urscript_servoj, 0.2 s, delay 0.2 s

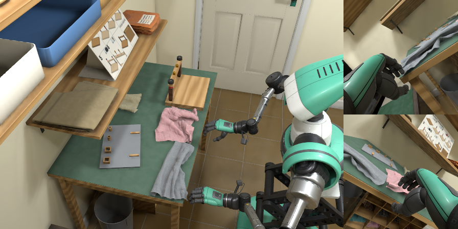R joints 51 62 -82 137 -24 -74 93, 463 -136 64, 56 2 -83, 83 1 56, 47, tips 15 16 125, 21 78 126, 4 78 125, -12 78 122, -28 80 109. L joints 58 71 -102 128 -46 -69 116, 463 215 14, 67 0 -75, -75 0 -67, 29, tips 15 -25 124, 21 -69 125, 4 -69 125, -13 -69 122, -27 -72 109. Torso joints 197. Base. Camera 360 1049 1286, 19 -71 -67, -97 -26 0
servoj([0.8894, 1.0754, -1.4339, 2.3937, -0.4250, -1.2919, 1.6195]) # right
rq_move(131) # right
set_thumb([0.015, 0.016, 0.125]) # right
set_index([0.021, 0.078, 0.126]) # right
set_middle([0.004, 0.078, 0.125]) # right
set_ring([-0.012, 0.078, 0.122]) # right
set_little([-0.028, 0.080, 0.109]) # right
servoj([1.0149, 1.2394, -1.7790, 2.2400, -0.8075, -1.1988, 2.0220]) # left
rq_move(178) # left
set_thumb([0.015, -0.025, 0.124]) # left
set_index([0.021, -0.069, 0.125]) # left
set_middle([0.004, -0.069, 0.125]) # left
set_ring([-0.013, -0.069, 0.122]) # left
set_little([-0.027, -0.072, 0.109]) # left
set_torso([0.197])
set_base([0.000, 0.000, 0.0000])

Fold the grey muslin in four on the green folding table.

servoj([0.8904, 1.0757, -1.4332, 2.3949, -0.4235, -1.2924, 1.6186]) # right
rq_move(130) # right
set_little([-0.027, 0.080, 0.109]) # right
servoj([1.0745, 1.2061, -1.8016, 2.2004, -0.7664, -1.1833, 2.0229]) # left
rq_move(179) # left
set_base([0.000, 0.000, 0.0001])
